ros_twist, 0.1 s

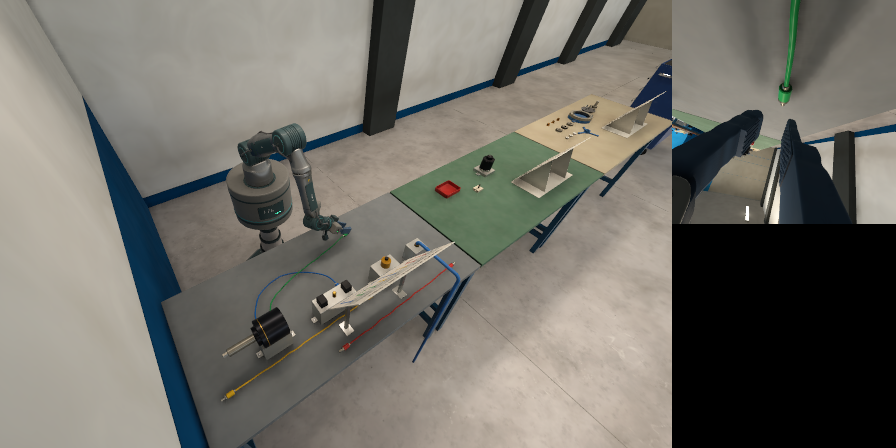R 469 281 65, -14 76 -64, -98 -19 -1, 28. Base. Camera 1373 -310 1196, -60 36 -72, 50 87 2

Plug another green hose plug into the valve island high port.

twist: {linear: {x: 0.001, y: -0.002, z: -0.108}, angular: {x: 0.00, y: 0.00, z: 0.00}}
gripper: {position: 0.028}
cmd_vel: {linear: {x: 0.000, y: 0.000}, angular: {z: 0.00}}
